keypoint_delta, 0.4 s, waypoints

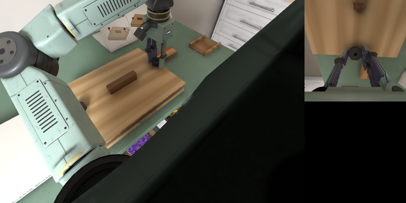R 17 344 424, 0 100 0, -69 0 72, 37. Base. Head -41 56. Camera 419, 0 83 56, 100 0 0

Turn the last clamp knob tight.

R499499501523500506477500493 B500500500
